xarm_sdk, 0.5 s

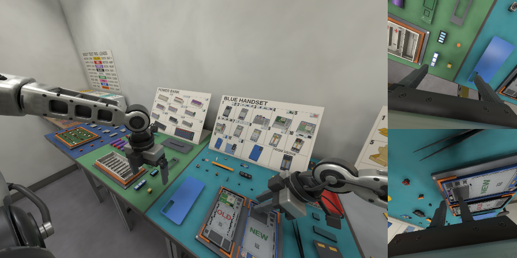R 439 -6 34, 1 50 -87, -100 1 0, 29. L 318 333 84, 0 0 -100, 16 -99 0, 110. Base. Camera 119 46 422, 77 45 -46, 50 -87 0
right.set_servo_cartesian([439.0, -5.6, 33.8, -179.8, 30.1, -90.6])
right.set_gripper_position(222)
left.set_servo_cartesian([318.1, 333.3, 84.2, 180.0, 0.1, 9.3])
left.set_gripper_position(850)
base.move(0.0, 0.0, 0.0)

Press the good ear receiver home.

right.set_servo_cartesian([455.7, -8.2, 34.9, -180.0, 4.2, -90.7])
left.set_servo_cartesian([318.2, 333.5, 84.0, 180.0, 0.1, 9.3])
